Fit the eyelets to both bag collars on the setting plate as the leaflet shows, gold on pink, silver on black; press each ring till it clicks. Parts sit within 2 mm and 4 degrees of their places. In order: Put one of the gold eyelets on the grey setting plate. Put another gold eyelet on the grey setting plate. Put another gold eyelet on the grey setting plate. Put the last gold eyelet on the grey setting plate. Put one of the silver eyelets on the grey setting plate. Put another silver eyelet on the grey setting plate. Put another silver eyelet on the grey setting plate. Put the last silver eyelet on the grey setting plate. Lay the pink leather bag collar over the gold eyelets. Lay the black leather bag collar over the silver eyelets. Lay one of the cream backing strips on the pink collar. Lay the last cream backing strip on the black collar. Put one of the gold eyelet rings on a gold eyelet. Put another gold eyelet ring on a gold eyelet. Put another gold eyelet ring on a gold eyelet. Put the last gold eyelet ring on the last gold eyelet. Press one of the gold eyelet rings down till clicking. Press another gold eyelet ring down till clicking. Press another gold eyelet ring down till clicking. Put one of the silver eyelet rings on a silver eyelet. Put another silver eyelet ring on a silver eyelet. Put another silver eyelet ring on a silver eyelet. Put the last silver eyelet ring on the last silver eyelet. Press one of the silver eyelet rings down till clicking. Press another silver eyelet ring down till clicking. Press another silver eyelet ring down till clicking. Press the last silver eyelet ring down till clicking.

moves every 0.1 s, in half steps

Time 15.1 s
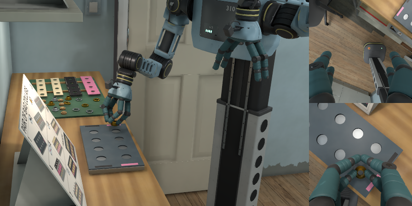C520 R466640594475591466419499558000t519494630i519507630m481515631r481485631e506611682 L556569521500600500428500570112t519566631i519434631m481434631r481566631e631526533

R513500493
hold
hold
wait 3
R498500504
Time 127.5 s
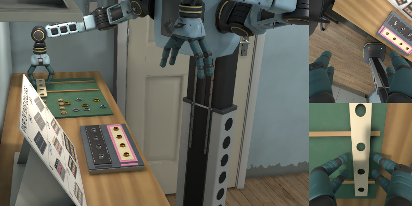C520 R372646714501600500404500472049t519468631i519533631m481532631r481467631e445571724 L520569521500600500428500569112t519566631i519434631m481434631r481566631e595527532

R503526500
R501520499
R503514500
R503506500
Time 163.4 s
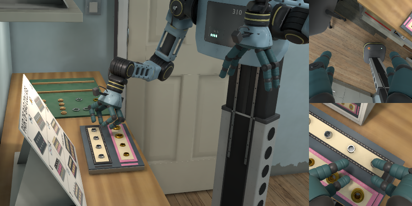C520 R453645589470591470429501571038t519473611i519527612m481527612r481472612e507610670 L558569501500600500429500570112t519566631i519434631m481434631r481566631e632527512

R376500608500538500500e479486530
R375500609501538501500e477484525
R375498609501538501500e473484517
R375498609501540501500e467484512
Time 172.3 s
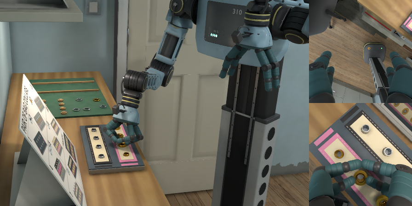C520 R474649559479591463412499548000t519495608i519508609m481517609r481483609e507611652 L558569501500600500429500570112t519566631i519434631m481434631r481566631e632526512

R500522503t500500499
R500526503
R500528503
R500530503t500501500i500498499
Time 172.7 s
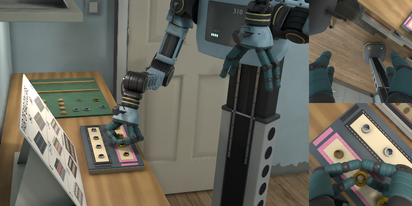C520 R474650559479591463412499547000t519495608i519508608m481518607r481483607e507611652 L558569501500600500429500570112t519566631i519434631m481434631r481566631e632526512

hold
hold
R501520504
R501512504
R501504504
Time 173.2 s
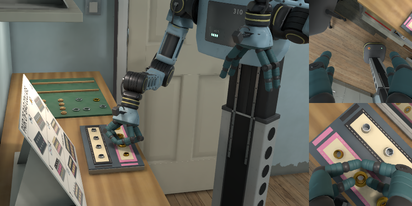C520 R474650559480591464412499547000t519495609i519508609m481518606r481483606e507611651 L558569501500600500429500570112t519566631i519434631m481434631r481566631e632526512

R501498504
hold
hold
R500502503
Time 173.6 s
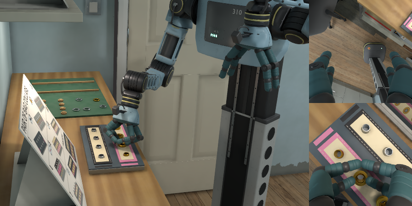C520 R474649559480591463412499547000t519495609i519508609m481517609r481483609e507611652 L558569501500600500429500570112t519566631i519434631m481434631r481566631e632527512

Rt500502499i500498499
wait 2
R500500503t500501500
R500496503
R500494503
R500492503t500501499
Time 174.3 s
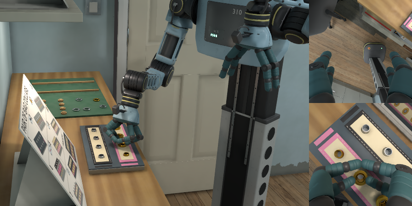C520 R474649559480591463412500548000t519495609i519508609m481517609r481483609e507611652 L558569501500600500429500570112t519566631i519434631m481434631r481566631e632527512

hold
hold
hold
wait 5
R498496504
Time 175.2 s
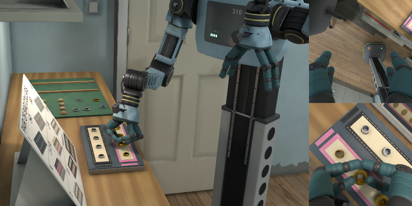C520 R474648559479591463412500548000t519495609i519508609m481517610r481483609e507611652 L558569501500600500429500570112t519566631i519434631m481434631r481566631e632526512

R498492504
R500488503
R500488503t500500499
R501490501
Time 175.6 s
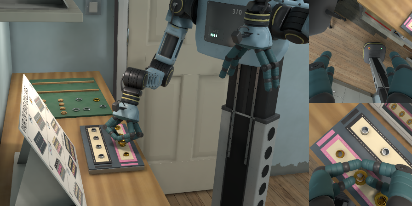C520 R473646559479591463412500548000t519495608i519508609m481517610r481483609e507611652 L558569501500600500429500570112t519566631i519434631m481434631r481566631e632526512

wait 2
Ri500499499
Rt500501500
hold
R500500503
R501504501i500498499
R501506501
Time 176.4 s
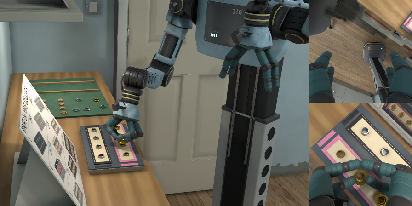C520 R474646559479591463412500548000t519495609i519508609m481517610r481483609e507611652 L558569501500600500429500570112t519566631i519434631m481434631r481566631e632526512

R501510501t500501499
R500510503
R500512503
R500510503
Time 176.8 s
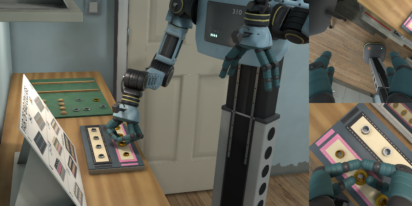C520 R474648559479591463412500548000t519495608i519508609m481517610r481483609e507611652 L558569501500600500429500570112t519566631i519434631m481434631r481566631e632527512

hold
hold
hold
R500508503
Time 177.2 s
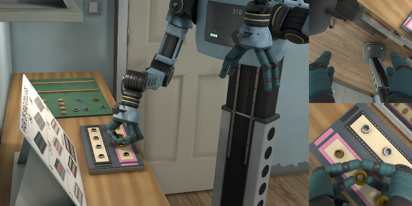C520 R474649559479591463412499548000t519495608i519508609m481517609r481483609e507611652 L558569501500600500429500570112t519566631i519434631m481434631r481566631e632526512

R500516503
R500522503
R500528503
R500530503
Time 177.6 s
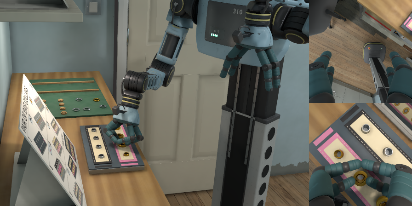C520 R474649559479590463412499547000t519495608i519508609m481517608r481483608e507611652 L558569501500600500429500570112t519566631i519434631m481434631r481566631e632526512

R500532503
hold
hold
hold
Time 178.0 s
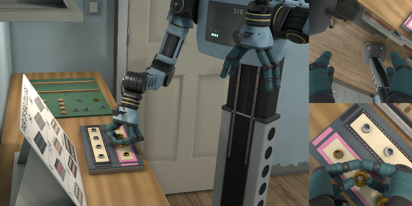C520 R474650559480591464412499547000t519495608i519508609m481518606r481483606e507611651 L558569501500600500429500570112t519566631i519434631m481434631r481566631e632526512

hold
R501518504
R501508504e498502510
R501500504
R500494503
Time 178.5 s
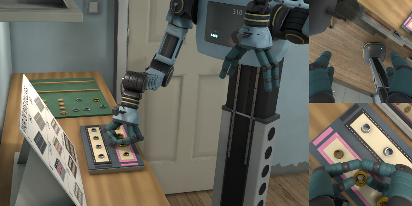C520 R474649559480591464412500548000t519495608i519508609m481517608r481483608e507611651 L558569501500600500429500570112t519566631i519434631m481434631r481566631e632527512

R500490503
R500490503
R500490503
hold
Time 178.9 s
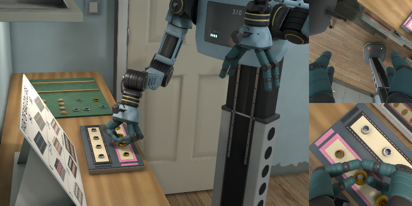C520 R474648559480591463412500548000t519495608i519508609m481517609r481483609e507611652 L558569501500600500429500570112t519566631i519434631m481434631r481566631e632527512

hold
R500500503
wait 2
R500502503
R500504503
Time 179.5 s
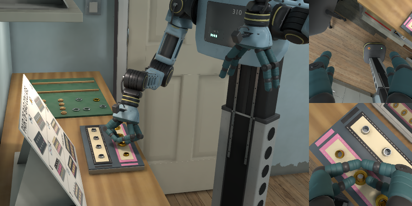C520 R474648559479591463412500548000t519495608i519508609m481517610r481483609e507611652 L558569501500600500429500570112t519566631i519434631m481434631r481566631e632527512

R500506503
hold
hold
hold
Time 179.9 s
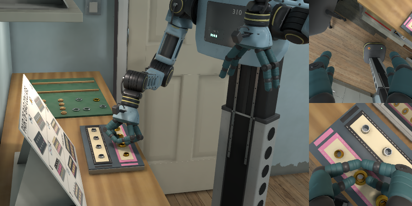C520 R474649559479591463412500548000t519495608i519508609m481517610r481483609e507611652 L558569501500600500429500570112t519566631i519434631m481434631r481566631e632527512

hold
R501496501i500499499m500497498
Rt500495501i500504500m500500499r500500499
R500494503t500485503i500513502m500506501r500495501
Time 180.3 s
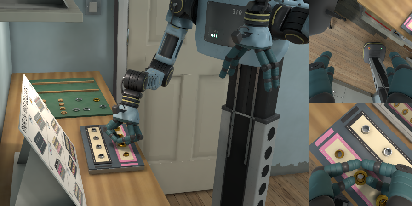C520 R474648559479591463412500548001t519492609i519509609m481517609r481483609e507611652 L558569501500600500429500570112t519566631i519434631m481434631r481566631e632527512

R500492506t500482503i500518503m500510502r500490502
R497480514500504500500t500483502i500516503
R491472528500508500500
R475474564499520499500m500503501r500497501
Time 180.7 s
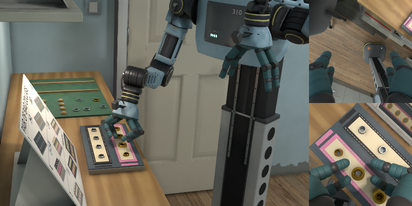C520 R472645562478590463413500550036t519473612i519526612m481526611r481474611e507611653 L558569501500600500429500570112t519566631i519434631m481434631r481566631e632527512

R464488602499532499500
R453496631500542500500e517500591
R448500647500546500500
R447502651501548499500
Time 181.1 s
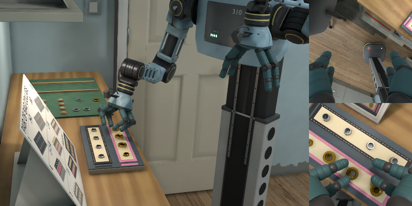C520 R464644584471590468428501569038t519473612i519527612m481527612r481473612e510611667 L558569501500600500429500570112t519566631i519434631m481434631r481566631e633527512

R448502653503548500500
R448502653503548500500
R450502654501550501500e541478579
R451502655501550501500e543476572
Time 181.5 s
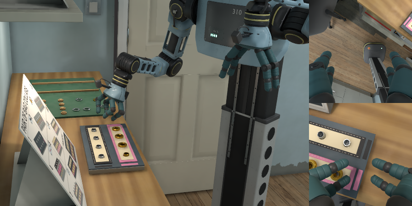C520 R455644610464590478450501587038t519473612i519527612m481527612r481473612e517609683 L558569501500600500429500570112t519566631i519434631m481434631r481566631e632527512

R452502654501550501500e543476564
R454502656503548500500e544476552
R454502656503548500500e542478542
R457502656503548500500e541480533
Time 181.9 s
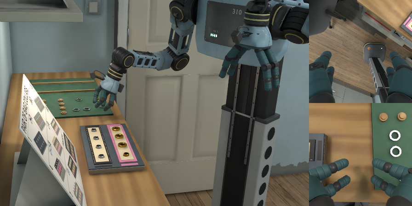C520 R447644636459591489477501597038t519473612i519527612m481527612r481473612e524604693 L558569501500600500429500570112t519566631i519434631m481434631r481566631e632527512

R458502657503550500500e537484525
R459502656501550501500e530486521
R461502657501550501500
R462504653501548501500
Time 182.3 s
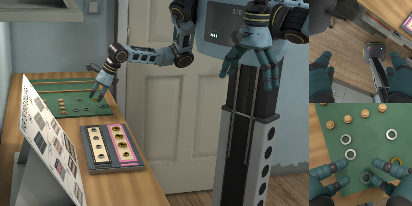C520 R440645663458591501505501600038t519473612i519527612m481527612r481473612e530602697 L558569501500600500429500570112t519566631i519434631m481434631r481566631e632527512

R465508645503544500500
R472512619503536500500e498496504
R481516589501528499500e496496504
R490512553500518500500
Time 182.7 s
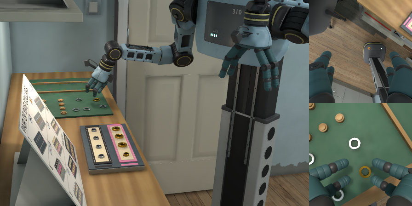C520 R435647682459591510525501597038t519473612i519527612m481527612r481473612e531601698 L557569501500600500429500570112t519566631i519434631m481434631r481566631e632526512

hold
R501502510
hold
hold
hold
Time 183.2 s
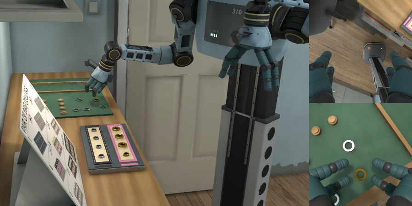C520 R435647684459591511528501596038t519473612i519527612m481527612r481473612e531601698 L558569501500600500429500570112t519566631i519434631m481434631r481566631e632526512

R500510500t500503498i500498498m500498498r500503498
R500522500
R500530500t500503498i500498498m500498498r500503498
R503532500t500503499i500497499m500497499r500503499
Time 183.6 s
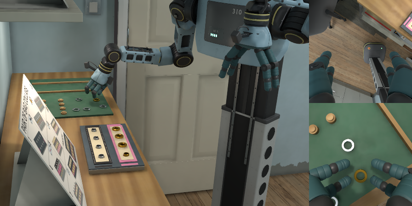C520 R434650684460591511528501596034t519475610i519526610m481525610r481475610e531601697 L557569501500600500429500570112t519566631i519434631m481434631r481566631e632526512

R501524501t500504499i500497499m500496499r500503499
R501516501t500505499i500497499r500504499
R501508501t500505499i500494499m500494499r500505499
Rt500505500m500495500r500505500
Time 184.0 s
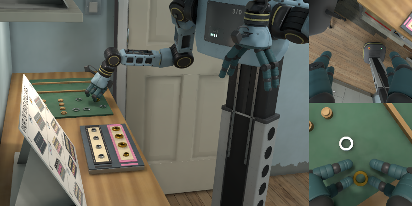C520 R434654684459591511528501596025t519480609i519522609m481522609r481479609e531602696 L557569501500600500429500570112t519566631i519434631m481434631r481566631e632526512

Rt500505500i500495500m500495500r500505500
Rt500504500i500495500m500500501r500500501
Rt500505500i500495500m500501500r500499500
Rt500505501i500495500
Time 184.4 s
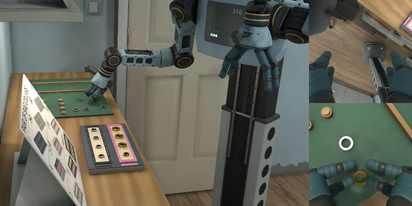C520 R434654684459591511528501596014t519486609i519516609m481519609r481481610e531602696 L558569501500600500429500570112t519566631i519434631m481434631r481566631e632526512

Rt500505501i500495500
Rt500505500i500495500
Rt500505500i500495500
Rt500505500i500495500
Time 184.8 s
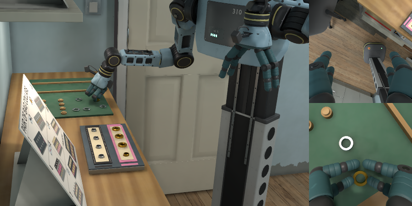C520 R434654684460591511528501596002t519492609i519510609m481520609r481480609e531602696 L558569501500600500429500570112t519566631i519434631m481434631r481566631e632526512

Ri500495500
Ri500495500
R501498501t500501498i500498498m500497499r500503498
R501496501
R501494501t500502498i500498498m500496499r500504499
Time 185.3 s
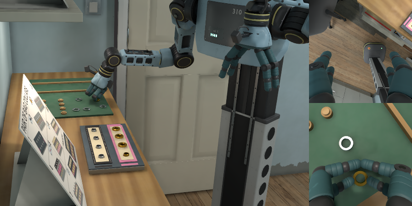C520 R434654684460591511528501596000t519494609i519507609m481519609r481481608e531602696 L557569501500600500429500570112t519566631i519434631m481434631r481566631e632526512

R500494500i500498498
R500492500
R500488500t500502499
R504472493501498501500
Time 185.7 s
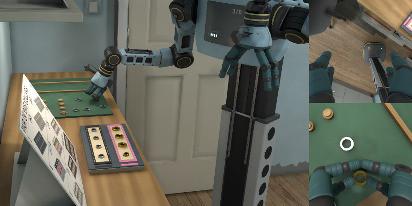C520 R434652684459591511528501596000t519495609i519507609m481517609r481483609e531602697 L557569501500600500429500570112t519566631i519434631m481434631r481566631e632526512

R508456479501492501500e498492513
R518456440500482500500e498494510
R527466398500470500500t500501499i500498499e497498503
R536482365500462500500e493506493
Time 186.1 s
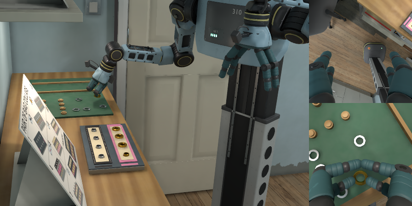C520 R437646675458590508519500598000t519495609i519508609m481517609r481483609e531601698 L558569501500600500429500570112t519566631i519434631m481434631r481566631e632527512

R540492350500456500500e488510487
R543496344499454499500i500499499e479512484
R545498343499454499500e471514478
R545498343499452499500e463518472
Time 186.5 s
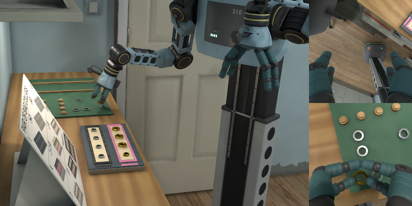C520 R444645649458591497493500600000t519495609i519508609m481517609r481483609e528603695 L558569501500600500429500570112t519566631i519434631m481434631r481566631e632526512

R548500343499452499500e459520465
R548500343497452500500e453522456
R548500343497454500500e452524446
R549500345497454500500e451524436
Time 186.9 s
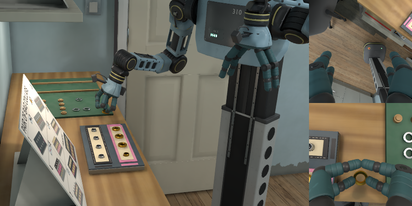C520 R451645621460591486466499594000t519495609i519508609m481517609r481483609e521607688 L558569501500600500429500570112t519566631i519434631m481434631r481566631e632527512

R549498345499452499500m500499499
R550498346499452499500
R552498345499452499500
R553498343497452500500
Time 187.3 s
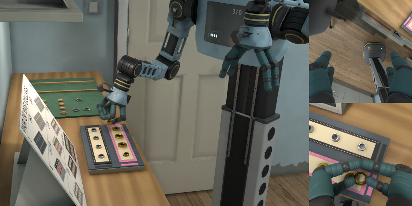C520 R460645594466591476442499581000t519495609i519508609m481517608r481483609e513611674 L558569501500600500429500570112t519566631i519434631m481434631r481566631e632527512

R555498345497452500500e464506400
R555498345497452500500
R555498348497452500500
R554498350496452498500
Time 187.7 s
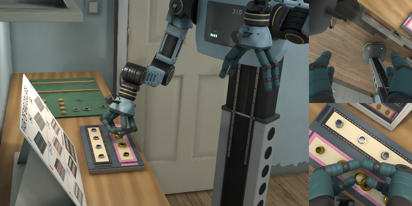C520 R469645567474591468422499562000t519495609i519508609m481517608r481483609e508611656 L558569501500600500429500570112t519566631i519434631m481434631r481566631e632527512

R553500360497456500500
R545502384499462499500
R535504412499472499500
R523504448497482500500
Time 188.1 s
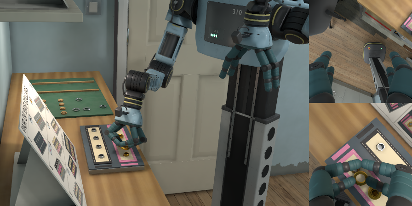C520 R477646546482591463410499543000t519495609i519508609m481517608r481483609e506608639 L558569501500600500429500570112t519566631i519434631m481434631r481566631e633527512

hold
hold
hold
hold
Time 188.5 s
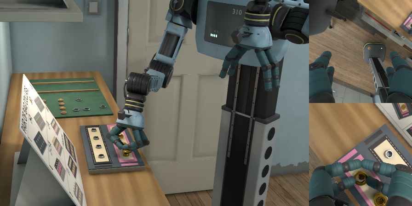C520 R479646542483591461408500539000t519495609i519508609m481517608r481483609e506608638 L558569501500600500429500570112t519566631i519434631m481434631r481566631e633527512

R499498501
R499500501
R496500501
R496502501
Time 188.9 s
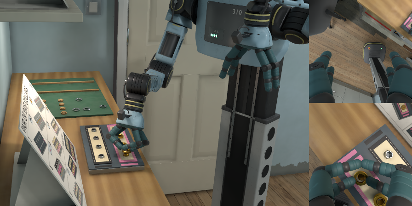C520 R479646542483591461408500539000t519495609i519508609m481517608r481483609e506608637 L558569501500600500429500570112t519566631i519434631m481434631r481566631e633527512

R497502503
R499504501
R500506503
R500510503
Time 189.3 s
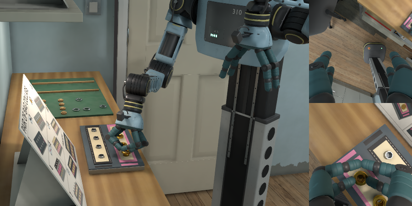C520 R478647542483591461408500539000t519495609i519508609m481517608r481483609e506608637 L558569501500600500429500570112t519566631i519434631m481434631r481566631e633527512

R500510503
R500510503
hold
hold
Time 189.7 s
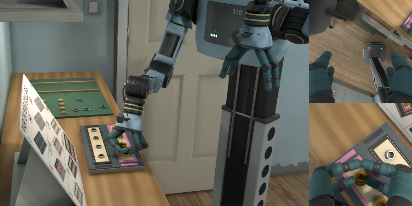C520 R478649542483591461408500539000t519495609i519508609m481517608r481483609e506608637 L558569501500600500429500570112t519566631i519434631m481434631r481566631e633527512

hold
hold
R500498503t500496501i500503500m500501500r500499500
Rt500486501i500511501m500504501r500495500
Rt500483501i500516501m500507501r500493501
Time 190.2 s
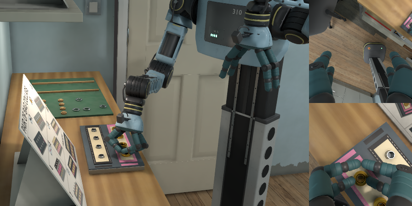C520 R478649542483591461408500539004t519490610i519511609m481518608r481482609e506608637 L558569501500600500429500570112t519566631i519434631m481434631r481566631e633527512

Rt500484500i500515501
Ri500509500
Rt500496499r500498500
hold
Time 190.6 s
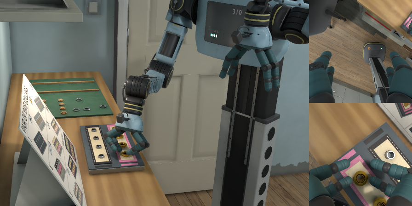C520 R478649542483591461408500539034t519475609i519525610m481524609r481476609e506608638 L558569501500600500429500570112t519566631i519434631m481434631r481566631e633527512

hold
R500498503
R500496503
R500494503
R500490503
R500484503e490496498
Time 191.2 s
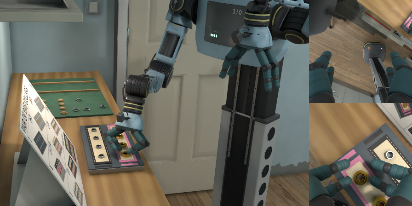C520 R478648542483591461408500539034t519475609i519525610m481524609r481476609e506608637 L558569501500600500429500570112t519566631i519434631m481434631r481566631e633527512

R500476503
R500470503
R500466503
R500472503
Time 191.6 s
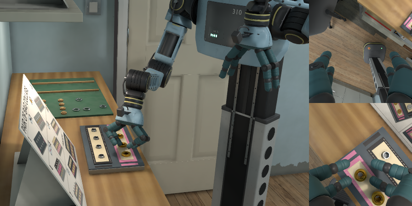C520 R478643542483591461408500539034t519475609i519525610m481524609r481476609e505607637 L558569501500600500429500570112t519566631i519434631m481434631r481566631e633527512

R500478503
R500488503
hold
hold
hold
